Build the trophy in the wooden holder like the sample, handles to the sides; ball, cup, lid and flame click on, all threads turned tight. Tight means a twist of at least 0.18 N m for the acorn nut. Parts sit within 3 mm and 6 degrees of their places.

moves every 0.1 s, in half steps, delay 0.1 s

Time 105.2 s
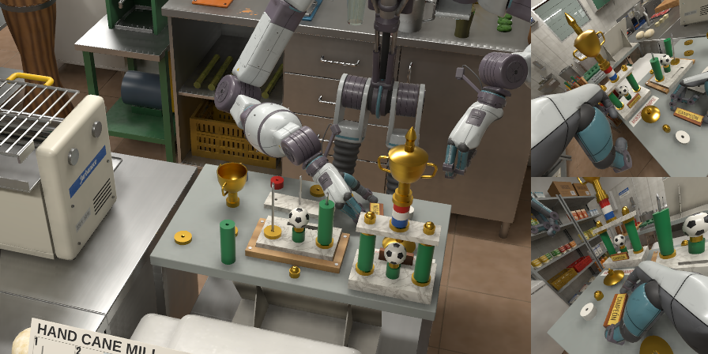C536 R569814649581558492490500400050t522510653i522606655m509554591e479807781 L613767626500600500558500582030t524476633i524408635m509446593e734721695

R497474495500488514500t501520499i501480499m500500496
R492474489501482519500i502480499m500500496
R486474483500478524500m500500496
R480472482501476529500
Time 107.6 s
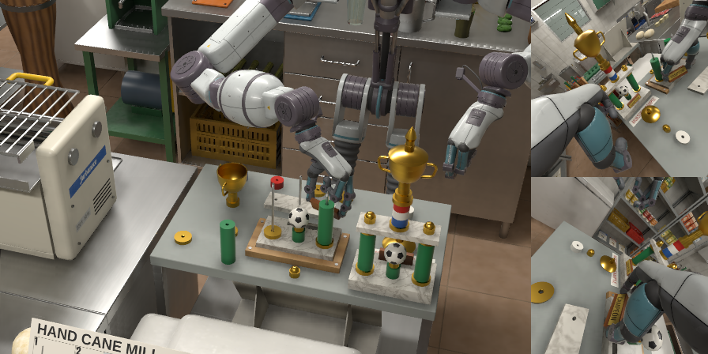C536 R538796633487598483581500441049t522511653i522605655m509555580e451766739 L613767626500600500558500582030t524476633i524408635m509446593e734721695

R467510499476476515500
R467510499475474513500
R468512500475474510500
R472514502477478509500
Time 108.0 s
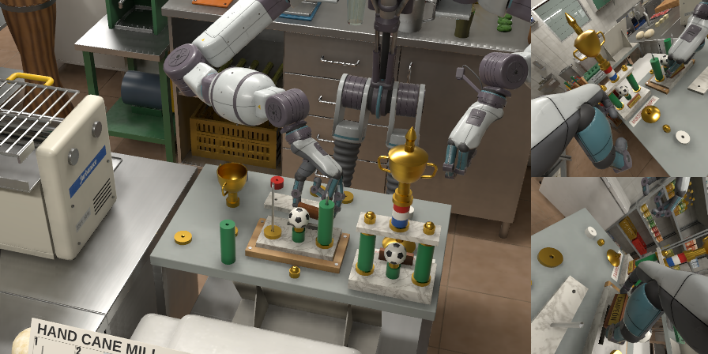C536 R530798631482591463590501457049t522511653i522605655m509555580e445764746 L613767626500600500558500582030t524476633i524408635m509446593e734721695

R475516503480482507500
R482512503485486506500
R488508501491490504500
Rt502520499i501481499m500501499
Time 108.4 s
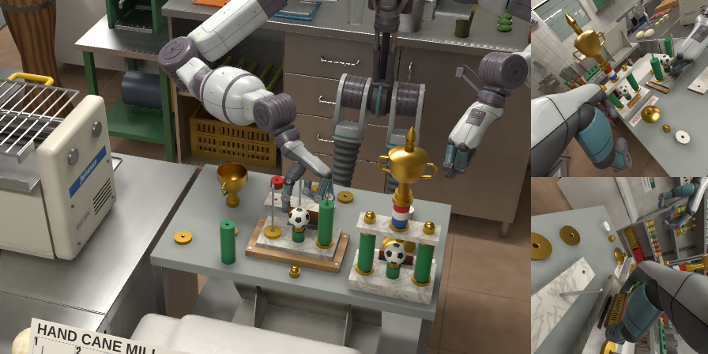C536 R525800631483583447596500470049t522511653i522605655m509555580e441763754 L613767626500600500558500582030t524476633i524408635m509446593e734721695

R498502501498498501500
hold
R500500500
hold
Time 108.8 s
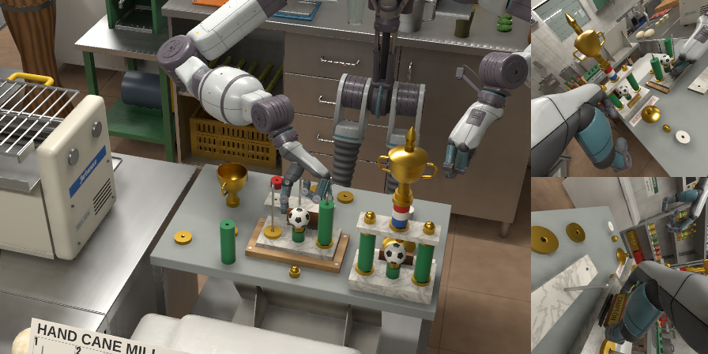C536 R525801631484582445596501473050t523511653i521605655m509556579e440763755 L613767626500600500558500582030t524476633i524408635m509446593e734721695

hold
hold
R500502500502500499500
R500504500503498498500
R502508499505498497500
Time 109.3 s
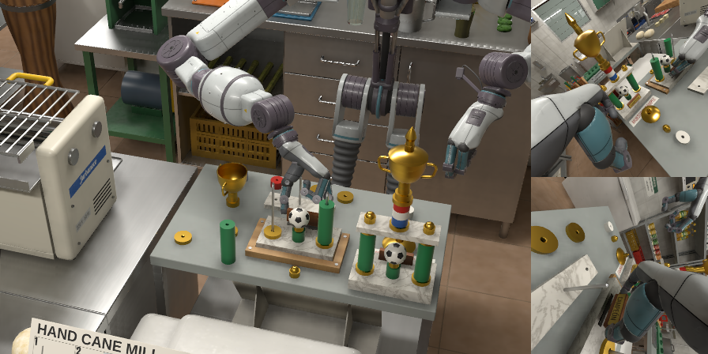C536 R525801631484582445596501473050t523511653i521605655m509556579e440763755 L613767626500600500558500582030t524476633i524408635m509446593e734721695

R502512499505498497500
R500514500
R500514500
R500514500
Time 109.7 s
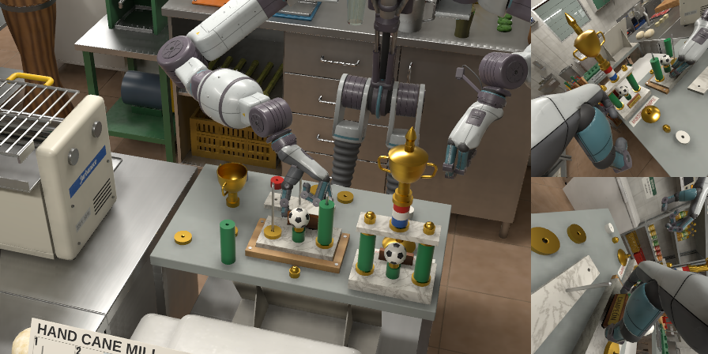C536 R525803631486584447597499474050t523511653i521605655m509556579e441763754 L613767626500600500558500582030t524476633i524408635m509446593e734721695

R500512500
hold
R500502500
hold
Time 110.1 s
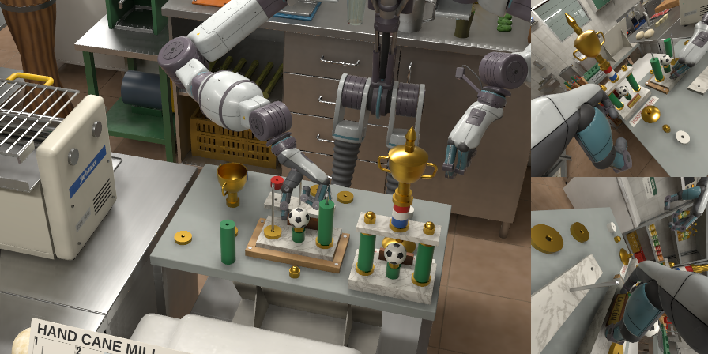C536 R525805631486584447597499474050t523511653i521605655m509556579e441764755 L613767626500600500558500582030t524476633i524408635m509446593e734721695

hold
Rt500515499i502485499
Rt500505500i501495500
Rt500499500i500501500
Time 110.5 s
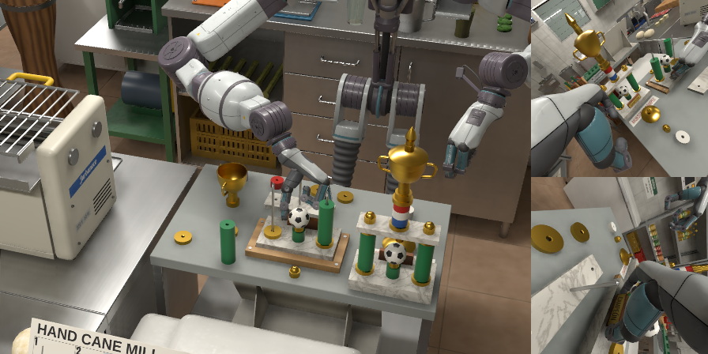C536 R525805631486584447597500474050t523511653i521605655m509556579e441764755 L613767626500600500558500582030t524476633i524408635m509446593e734721695

hold
Rt501499500
Ri500501500
Rt500497500i500503500
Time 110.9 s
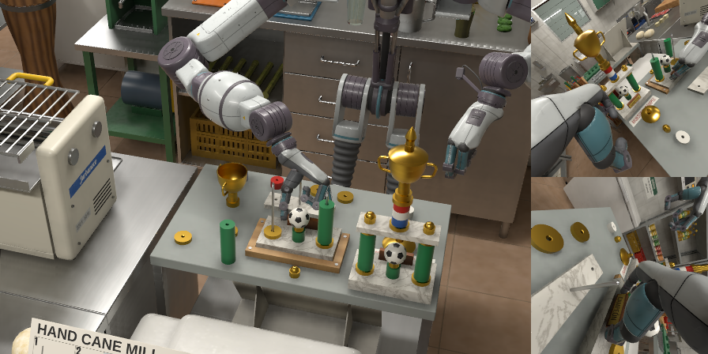C536 R525806631486584447597500474053t523508653i521607655m509556579e441764755 L613767626500600500558500582030t524476633i524408635m509446593e734721695

Rt499493500i500507500m500499504
Rt498490500i500509500m500498509
Rt499493500m500498509
Rm500500507
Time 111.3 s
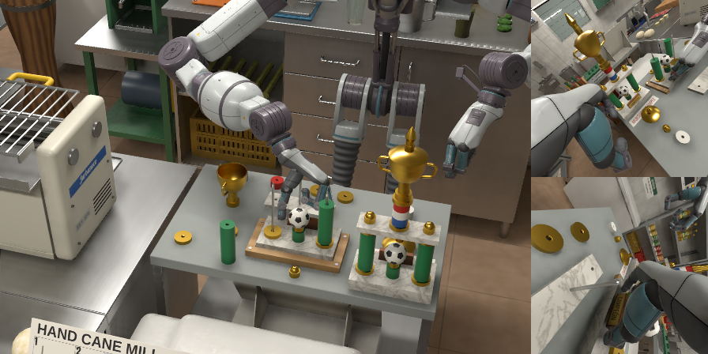C536 R525806631486584447597499474065t522500653i521616655m509554585e441764755 L613767626500600500558500582030t524476633i524408635m509446593e734721695

Rm500500505
R500498500m500500504
R500486500
R500470500t499500500
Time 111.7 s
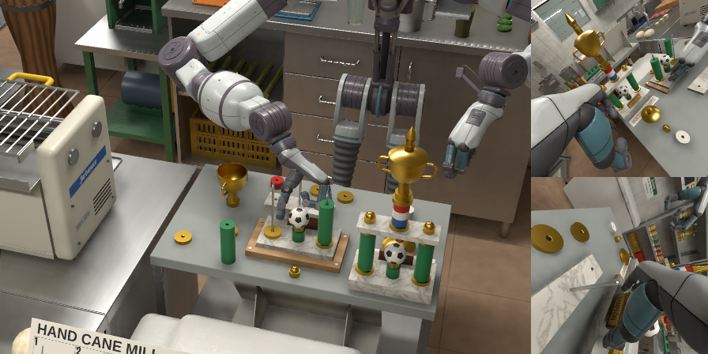C536 R525805631486584447597499474067t522498653i521617655m509554592e441764755 L613767626500600500558500582030t524476633i524408635m509446593e734721695

R500456500
R501452502
R501456502
R502466499
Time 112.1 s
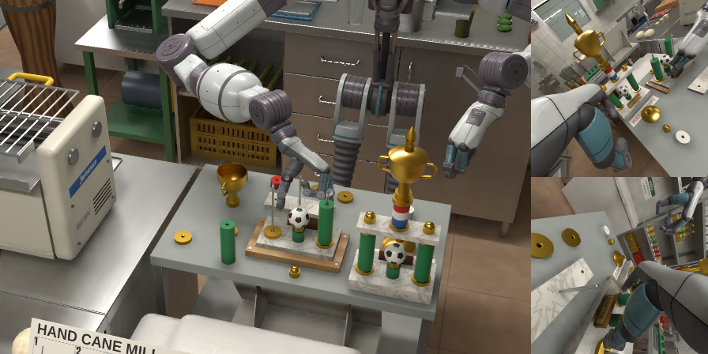C536 R525796631486584447597499474067t521498653i521617655m509554592e440761754 L613767626500600500558500582030t524476633i524408635m509446593e734721695

R500482500
hold
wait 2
Ri501501500m500500501
Rt500497500i504504500m499502514
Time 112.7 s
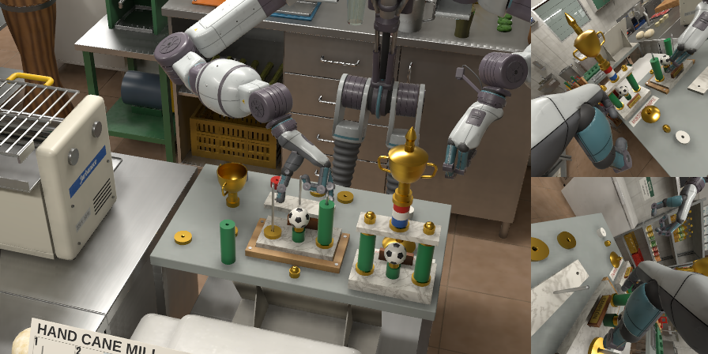C536 R525793631486584447597499474067t521498653i521617655m509554592e439759753 L613767626500600500558500582030t524476633i524408635m509446593e734721695

Rt500493500i508508500m498513539
Rt500490499i508508500m499548556
Rt500491498i508508499m501571543
Ri505504499m502552520
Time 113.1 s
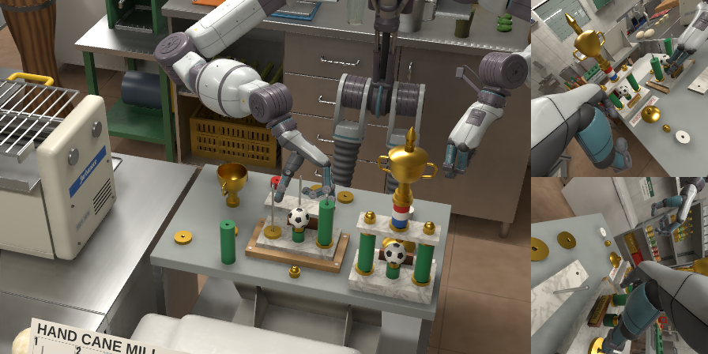C536 R525793631486584447597499474086t521491653i528626655m507569635e439759753 L613767626500600500558500582030t524476633i524408635m509446593e734721695

Rm502529502
Rm501512500
hold
hold
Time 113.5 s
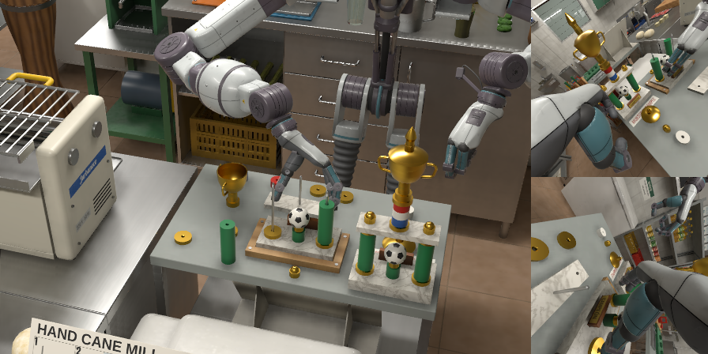C536 R525793631486584447597499474119t521486652i533629654m509627655e439759753 L613767626500600500558500582030t524476633i524408635m509446593e734721695

hold
hold
R500490500t500508502i500495501m500499500
R500476500500502500500t500511502i500492501m500495500
R498458497504506499500t500513501i500490500m500492499e494478485
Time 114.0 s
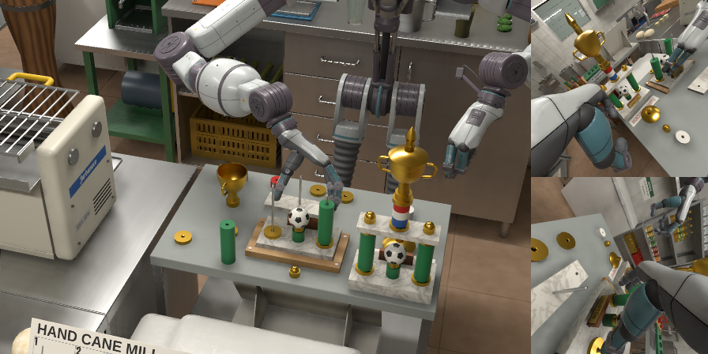C536 R525791631486584447597499474118t521490653i533626654m509629655e439759753 L613767626500600500558500582030t524476633i524408635m509446593e734721695

R493444497510512497500t500512500i501490500m500490500
R484428494515516494500t500511500i501490500m500490500
R474420491518520494500t500510500i500490500m500489500
R462420488520522493500t500510500i500490500m500489500
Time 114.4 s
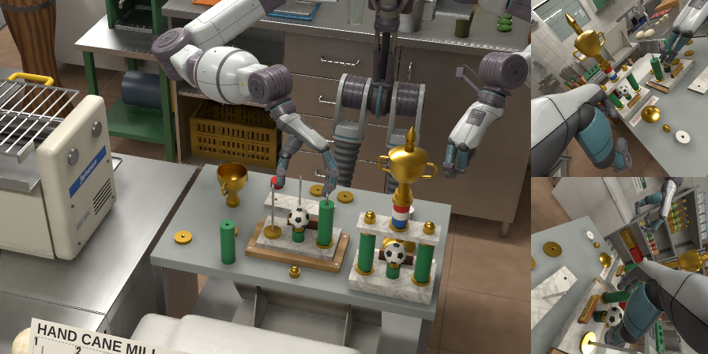C536 R522778630484588456594499465089t521506653i534612655m509617655e438753748 L613767626500600500558500582030t524476633i524408635m509446593e734721695

R451428483519524492500t500511500i500490500m500489500
R437442476517524490500t500511500i500489500m500489500
R429458469517522490500t500510500i500489500m500489500
R425478460517522490500i500495500m500489500
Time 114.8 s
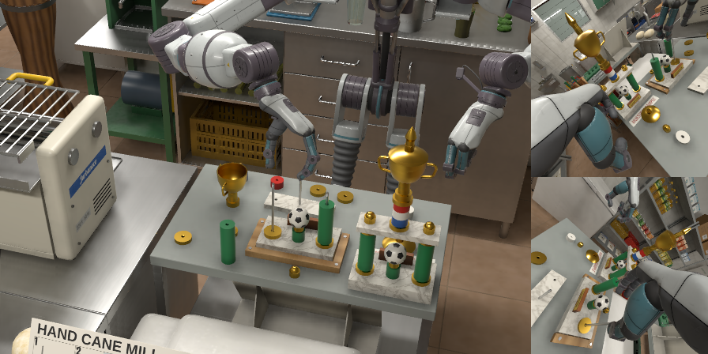C536 R511764627484594471586499449062t521519653i534599655m509602655e437746743 L613767626500600500558500582030t524476633i524408635m509446593e734721695

R424496451517522490500t500501500i500495500m500495500
R424512448516524488500t500501500m500495500
R427524446515524487500t500502500i500497500m500498500
R431536448515522487500t500499500i500499500
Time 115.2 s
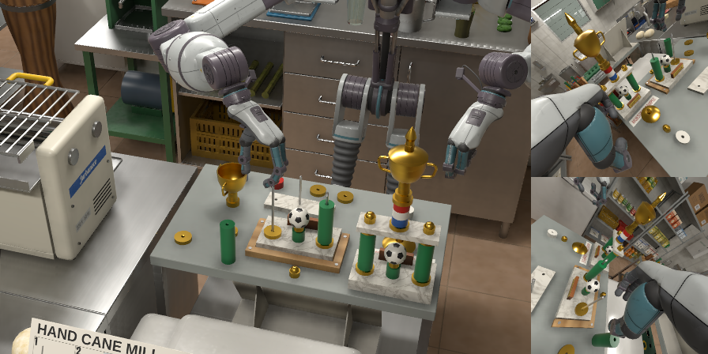C536 R495764617489598487576500436050t521522653i534592655m509594655e438742739 L613767626500600500558500582030t524476633i524408635m509446593e734721695

R437542452514522488500t500502500i500499500m500499500
R444546459512522489500t500501500i500501500
R454550466510518490500t500501500
R469548478505512494500e507508493
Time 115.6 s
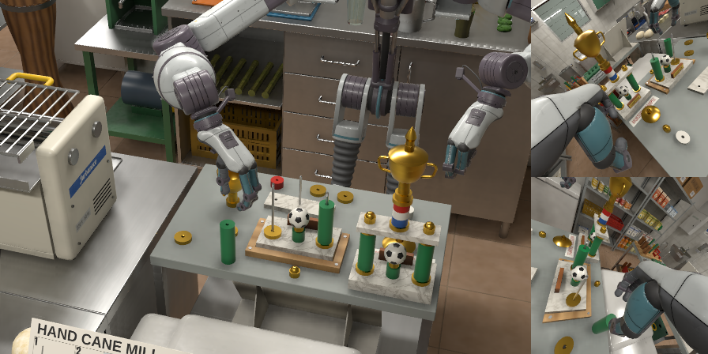C536 R482773608498600499565501424048t521524653i534592655m509592655e441744734 L613767626500600500558500582030t524476633i524408635m509446593e734721695

R484540487
R491528494
R497518500i500499500
hold
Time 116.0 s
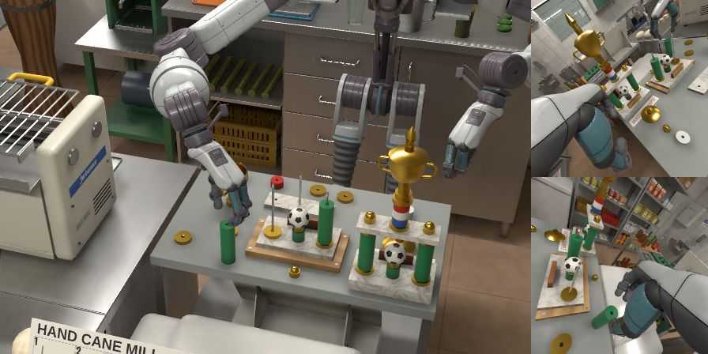C536 R479781605500600500563500422048t521524653i534593655m509592655e443746732 L613767626500600500558500582030t524476633i524408635m509446593e734721695

hold
hold
hold
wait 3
R499518498
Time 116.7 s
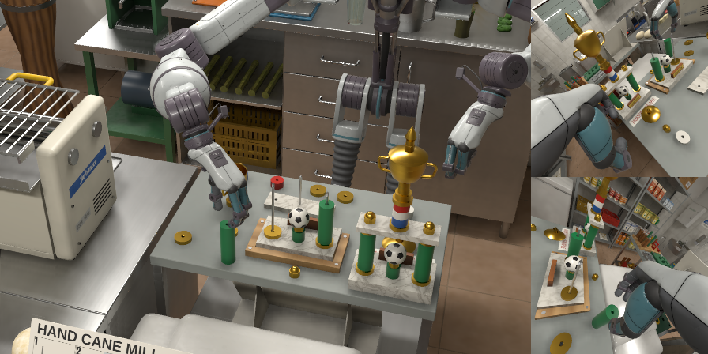C536 R479782605499600500563500422048t521524653i534592655m509592655e443746733 L613767626500600500558500582030t524476633i524408635m509446593e734721695

R499536498
R500554500
R498560501
R498560501
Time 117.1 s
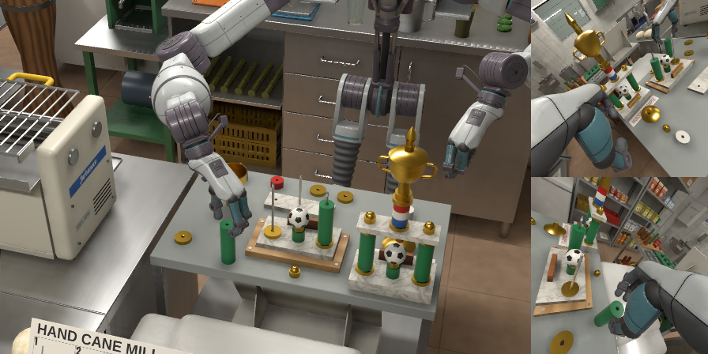C536 R478790605499600500563501422048t521524653i534592655m509592655e444749733 L613767626500600500558500582030t524476633i524408635m509446593e734721695

R500552500
R502538499
R500526500
R500512500
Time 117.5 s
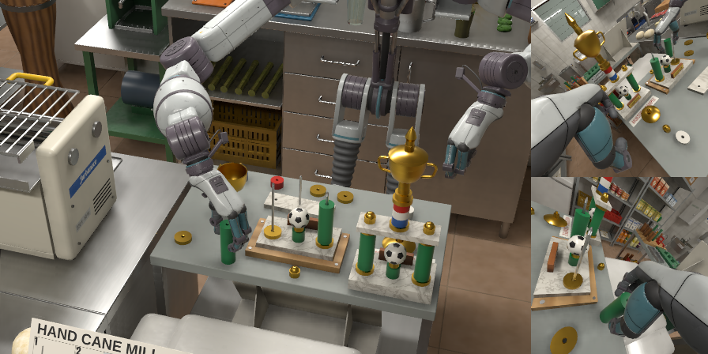C536 R478800605500600500563500422048t521524653i534592655m509592655e446754734 L613767626500600500558500582030t524476633i524408635m509446593e734721695

hold
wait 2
Rt500502500i500498500m500498500
Rt500505500i500495500m500495500
Rt500505500i500495500
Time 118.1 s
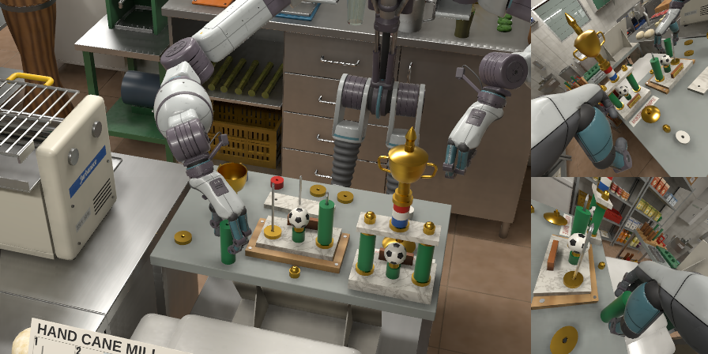C536 R478801605499600500563500422046t521525653i534591655m509591655e446754735 L613767626500600500558500582030t524476633i524408635m509446593e734721695

Rt500505500i500495500m500495500
Rt500505500i500495500m500495500
Rt500505500i500495500m500495500
Rt500505500i500495500m500495500
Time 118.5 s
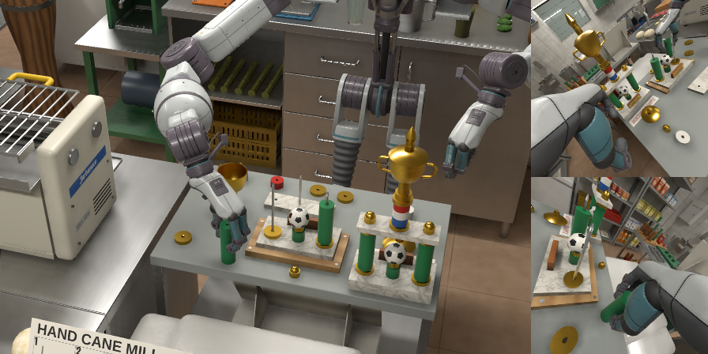C536 R478801605499600500563500422033t521531654i534584655m509584655e446754735 L613767626500600500558500582030t524476633i524408635m509446593e734721695

Rt500505500i500495500m500495500
Rt500500499i500500499m500495500
Rt500505499i499498499m500499499
Rt501512497i499495499m500497498
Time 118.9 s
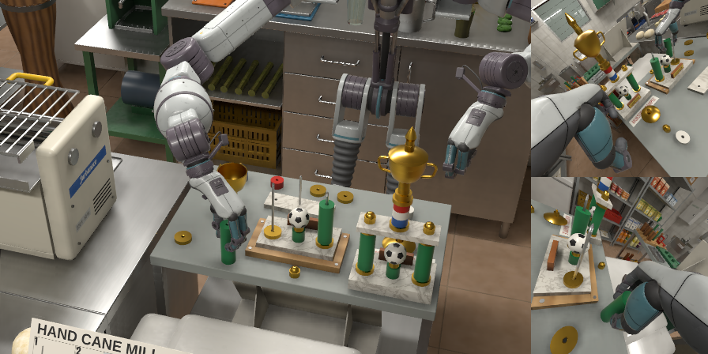C536 R478801605499600500563500422029t521532654i534582654m509580655e446754735 L613767626500600500558500582030t524476633i524408635m509446593e734721695

Rt501514497i499494499m500497498
R500498500m500495498
R500488500i499493498
R500474500500502500500
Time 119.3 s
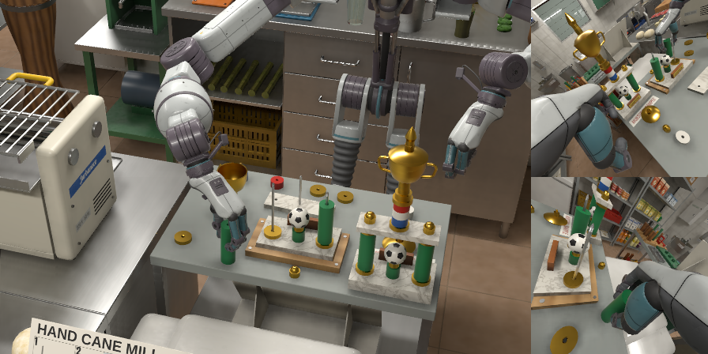C536 R478801605499600500563500422027t521534653i534582655m509580654e446754735 L613767626500600500558500582030t524476633i524408635m509446593e734721695

R502454503500510500500
R509436509500518500500e479474512
R513416515500524500500t501512497e474468516
R517402520500528500500t501514497i499492498m500494498e474466516
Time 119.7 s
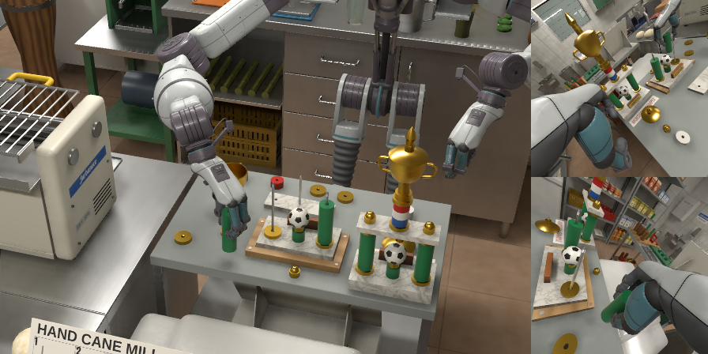C536 R479790606499600500555500416027t521534653i534581655m509580654e443751736 L613767626500600500558500582030t524476633i524408635m509446593e734721695

R522400524500528500500t501516496i499491498m500493498e476468515
R524400527500530500500e478466511
R529402531500530500500t501516496
R535406532500530500500
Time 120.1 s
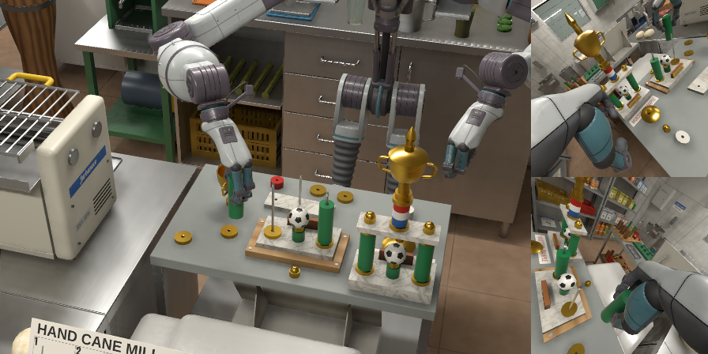C536 R484768612499600500535500406026t521534653i534581655m509580654e438744739 L613767626500600500558500582030t524476633i524408635m509446593e734721695

R548422533500528500500
R559440532500526500500
R567466526502524499500
R568488516502522499500
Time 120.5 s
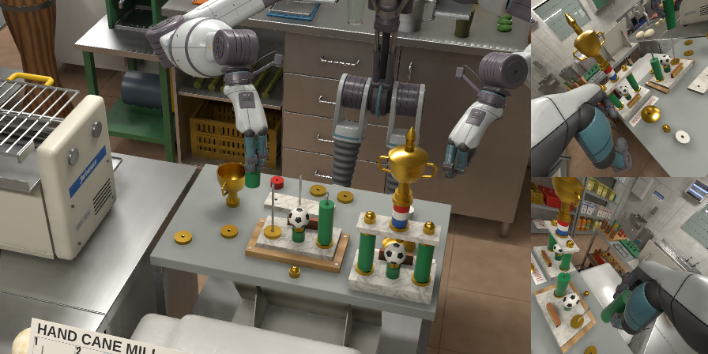C536 R495752619499600499515500401026t521534653i534581655m509580654e437739738 L613767626500600500558500582030t524476633i524408635m509446593e734721695

R555502508500514500500
R537504503500508500500
R517502503
Rt501511497i499494498m500496498
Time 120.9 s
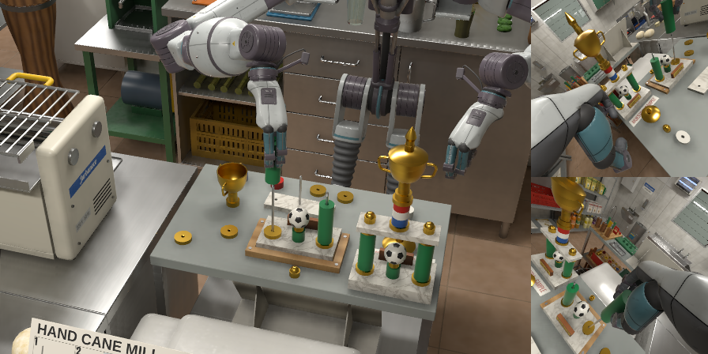C536 R505752620500600500505500400026t521534653i534581655m509580654e440740734 L613767626500600500558500582030t524476633i524408635m509446593e734721695

R498500501500500500500
hold
hold
hold
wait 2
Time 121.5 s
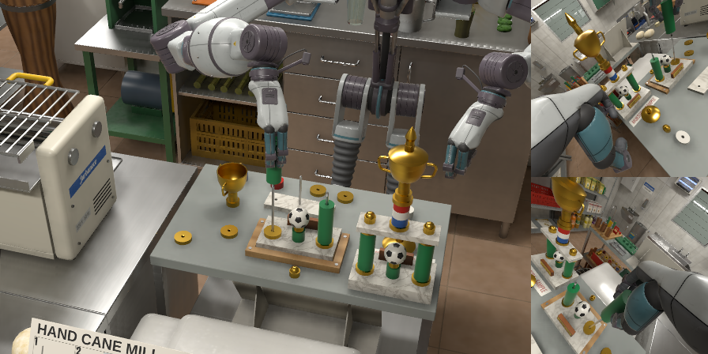C536 R505753621500600500505500400027t521534653i534581654m509580654e440740733 L613767626500600500558500582030t524476633i524408635m509446593e734721695

R501506502
R501514502
R498522501
R498526501
R500542500
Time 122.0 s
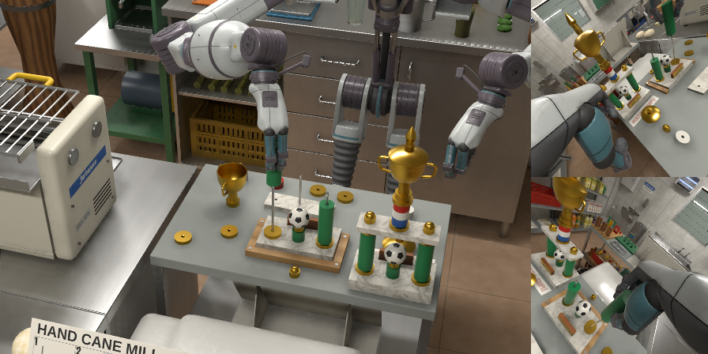C536 R505755621500600500505500400027t521534653i534581654m509580654e440741734 L613767626500600500558500582030t524476633i524408635m509446593e734721695

R500558500e499520516
R498578501e498526521
R497588500e500532524
R497592500
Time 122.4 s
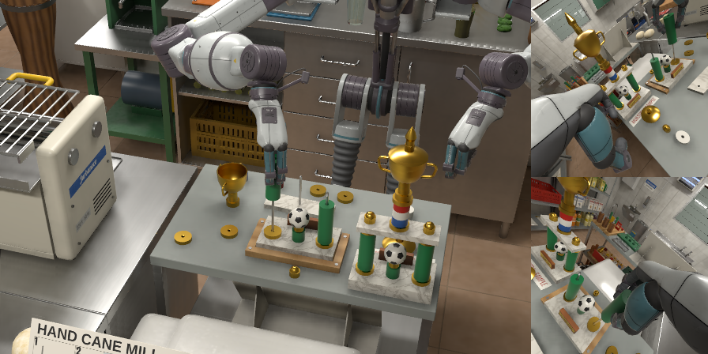C536 R505767621499600500505500400027t521534653i534581654m509580654e440746738 L613767626500600500558500582030t524476633i524408635m509446593e734721695

R500586500
R500572500
R500554500
R500534500
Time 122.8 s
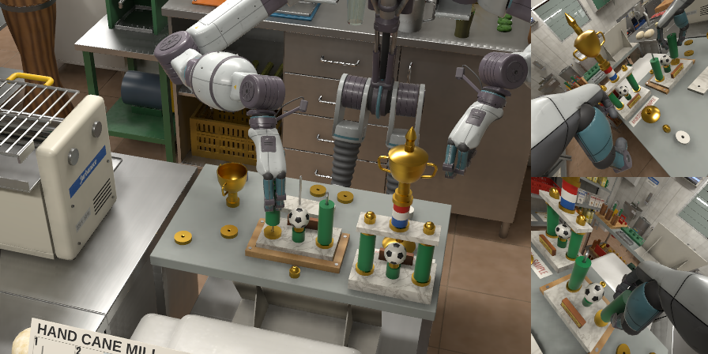C536 R505786621500600500505500400027t521534653i534581654m509580654e441753742 L613767626500600500558500582030t524476633i524408635m509446593e734721695

R500522500
R500510500
hold
hold
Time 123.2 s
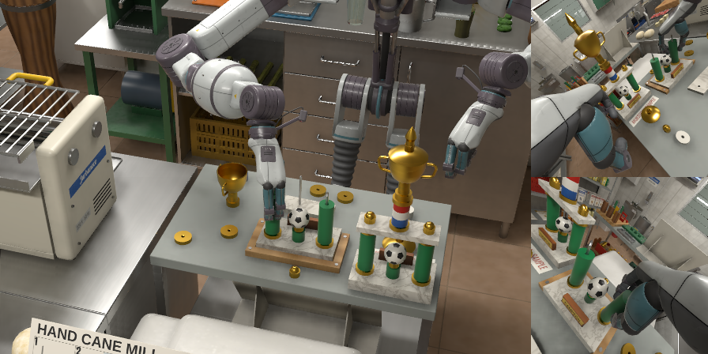C536 R505791621500600500505500400027t521534653i534581654m509580654e442756743 L613767626500600500558500582030t524476633i524408635m509446593e734721695

hold
Rt501506499i500497499m500498499
Rt500499500i500499500m500499500
Ri500501500m500501500
hold
Rt500500499i500501500m500501500
Rt500499500i500501500m500502500
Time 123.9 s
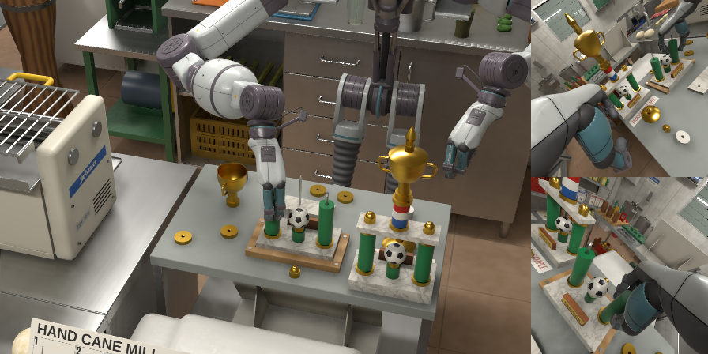C536 R505791621500600500505500400030t521532653i534583654m509581654e442756743 L613767626500600500558500582030t524476633i524408635m509446593e734721695

Rt500496500i500504500m500504500
hold
Rt500498500i500502500m500503500
hold
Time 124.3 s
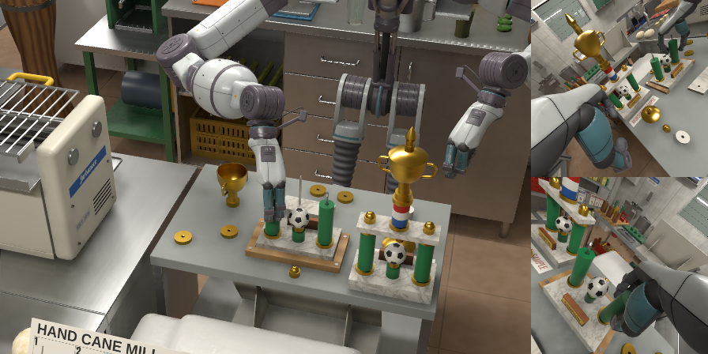C536 R505791621500600500505500400036t521529653i534586654m509585654e442756743 L613767626500600500558500582030t524476633i524408635m509446593e734721695

Rm500501500
Ri500501500m500501500
R500490500
R500474500
R500456500
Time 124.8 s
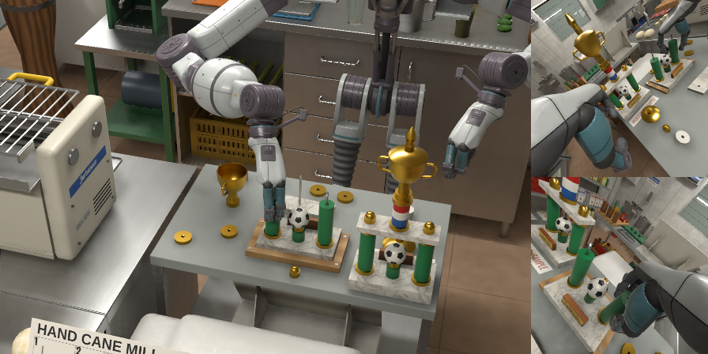C536 R505789621500600500505500400038t521529653i534587655m509587654e441755743 L613767626500600500558500582030t524476633i524408635m509446593e734721695

R500444500
R500444500
R500452500e495476489
R492464499502504499500e494478495
